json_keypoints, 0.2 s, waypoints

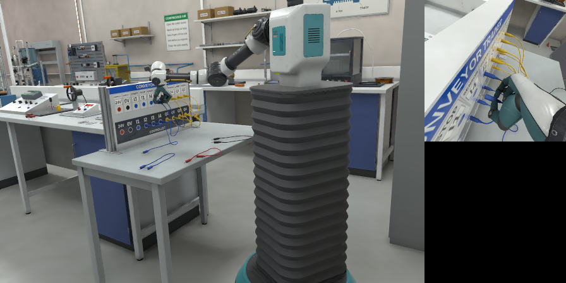R 375 -733 986, 37 -24 -90, -85 -47 -23, 1, tips 18 35 106, 19 57 107, 7 45 63, -10 43 56, -22 42 51. Base. Camera 905 1190 1256, -39 -89 -25, -91 42 -6
{"arm": {"points": [330.3, -704.7, 1093.2, 384.0, -728.2, 987.9, 366.0, -738.2, 983.1], "thumb": [18.5, 34.8, 105.9], "index": [18.9, 56.6, 107.3], "middle": [6.7, 45.4, 62.6], "ring": [-10.1, 43.4, 55.5], "little": [-21.9, 42.0, 50.7]}, "base": [0.0, 0.0, 0.000]}

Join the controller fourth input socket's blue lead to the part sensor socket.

{"arm": {"points": [333.3, -708.5, 1093.3, 386.5, -732.7, 988.1, 369.5, -742.2, 983.5], "thumb": [19.1, 38.8, 104.5], "index": [19.6, 52.6, 105.2], "middle": [6.7, 45.5, 62.7], "ring": [-10.2, 43.6, 55.4], "little": [-21.6, 42.0, 50.6]}, "base": [0.0, 0.2, 0.000]}
